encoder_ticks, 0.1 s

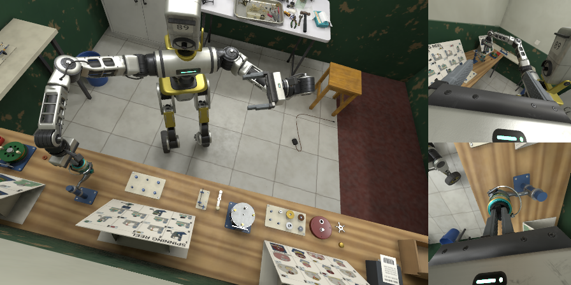R joints -36 119 20 69 -61 82 -75, 434 -537 228, 0 0 -100, 92 -40 0, 10. L joints 83 42 -26 81 -42 89 -21, 414 166 546, -11 -98 -15, -98 8 19, 110. Torso joints 361. Base. Camera 872 -132 1161, -41 19 -89, 22 97 11
1644,3406,2279,2838,1355,2983,1197,10,2989,2528,1757,2967,1568,3061,1805,110,361,0,0,2048

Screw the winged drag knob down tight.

1647,3415,2266,2836,1367,2976,1434,8,2990,2528,1757,2965,1568,3062,1805,110,360,0,0,2048
